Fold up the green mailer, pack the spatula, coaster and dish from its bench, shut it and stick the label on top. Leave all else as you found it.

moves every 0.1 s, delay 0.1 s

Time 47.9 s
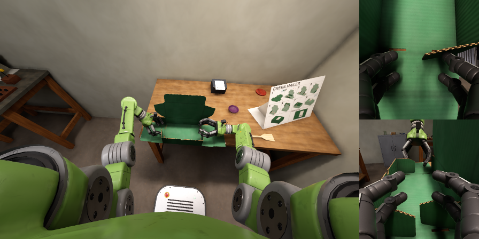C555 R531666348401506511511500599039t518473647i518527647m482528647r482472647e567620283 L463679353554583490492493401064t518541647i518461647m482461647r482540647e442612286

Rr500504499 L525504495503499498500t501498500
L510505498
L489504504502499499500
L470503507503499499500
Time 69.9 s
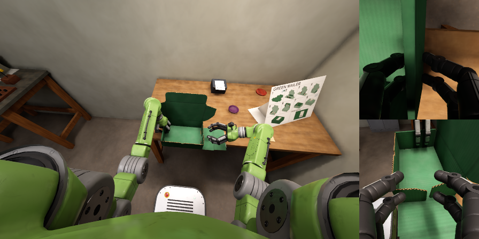C556 R542660333412544518520500598043t518471647i518530647m482530647r482470647e558618257 L470681351515599499401515508005t519510644i518489645m482489645r482510644e452626275

R506503494t500497500i500503500m500503500r500497500e501495499 L500499499t500498499i500504499m500504499r500495498
R511507490499501498500t500498500i500502500m500502500r500498500e501498497 L500498498t500501500i500499500m500500501r500500501
R514511487499502498500t500495500i500505500m500505500r500495500e501503495 L499498498m500499500r500501500
R515509488499502497500t500498500i500502500m500502500r500499500 L500497499
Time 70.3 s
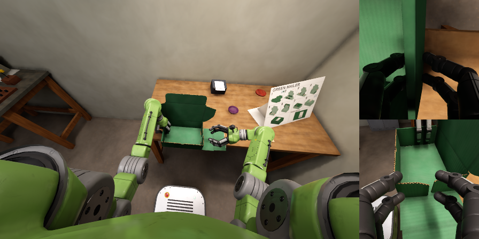C556 R545663330413546519521500598047t518469647i518532647m482532647r482468647e558619256 L470683350515599498401515508008t519512644i518488645m482488646r482512645e452627275

R515509488t500494500i500506500m500506500r500494500 L501498500500500499500r500500499
R515509488499501497500t500498500i500502500m500502500r500498500 L502499500500500497500
R515510488499502497500t500493500i500507500m500507500r500493500 L502499500500500497500t500507500i500492500m500492500r500507500
R514509488500502497500t500498500i500502500m500502500r500498500 L503500499500501498500t500507501i500494500m500493500r500506501
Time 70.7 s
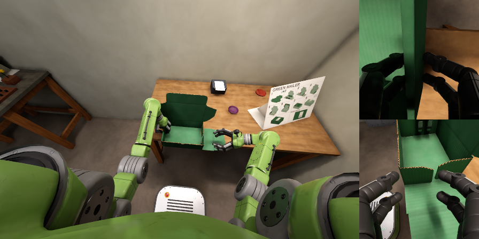C556 R552668326415549520523501597056t518464647i518536647m482536647r482464647e559619254 L471682351517599498402517508009t519512644i518487645m482487645r482513644e452626275

R514509488500501497500t500493500i500507500m500507500r500493500 L504500497500501501500t500512502i500489501m500489501r500511502
R514509488499501497500t500498500i500502500m500502500r500497500 L505501495501500505500t500506502i500494501m500494501r500506502
R515510488499501497500t500493500i500507500m500507500r500493500 L506501492501500511500t500509501i500491501m500491501r500510501
R515510487499502498500t500498500i500503500m500503500r500497500 L507502490501500516500t500504501i500496501m500496501r500505501
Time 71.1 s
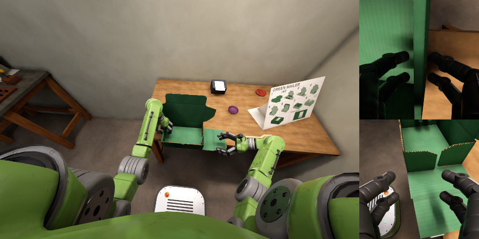C556 R558672321417552522526500597067t518458647i518541647m482541647r482459647e559620253 L473682350513599499401513509030t519523646i518477646m482477646r482522646e453626275

R515509488499502498500t500494500i500507500m500507500r500493500 L507503489502500519500t500509501i500491501m500491501r500509501
R515509488499501497500t500498500i500503500m500503500r500497500 L506504489502500518500t500509500i500490500m500490500r500510500
R515509488499501497500t500493500i500507500m500507500r500493500 L504506492501500512500
R514509488499501497500t500497500i500503500m500503500r500497500 L501509496t500504500
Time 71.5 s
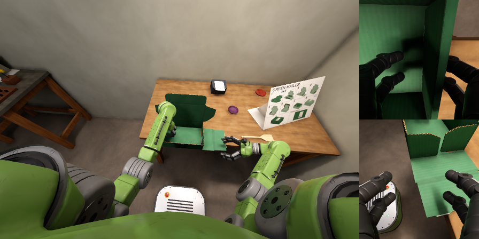C556 R564676317420555523528500596078t518453647i518547647m482547647r482453647e560620252 L475684346489599501401489509050t519534647i518467647m482467647r482533647e456627272

R514509488500502497500t500493500i500507500m500507500r500493500 L499511499i500498500r500502500
R514509488500502497500t500498499i500503499m500503499r500497499 L499511499
R514510488499502497500t500494499i500507499m500507499r500493499 L499510499
R514510489499501497500t500499500i500502500m500502500r500498500 L498509499
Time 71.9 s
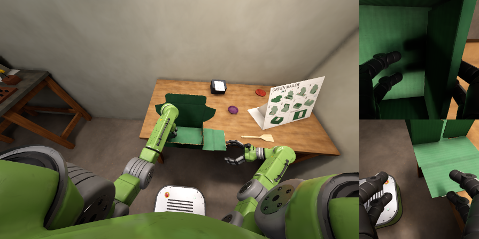C555 R571680312422558525530500595089t518447647i518552647m482552647r482447647e561622252 L475686346488599501401488509054t519536647i518466645m482466645r482536646e457628273

R514511490499501497500t500494500i500506500m500507500r500494500 L497508499500500501500i500496502m500496502
R513514491499501497500t500499500i500501500m500501500r500500501
R509520493499501498500t500495500i500505500m500505500r500495500 Li500495502m500495502
R506526496499501498500t500496500 Li500495502m500494502
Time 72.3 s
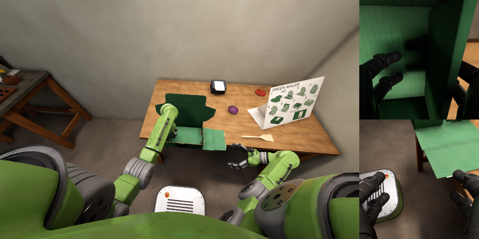C555 R577686308425560526532500595098t518443647i518557647m482557647r482443647e563623251 L475686346488599502401488510054t519536647i518466645m482467646r482536647e457628273

R501530499 Li500494502m500494502
R497529501 Li500494503
R488519503 Lm500493502
R481506503e485507493 Li500494503
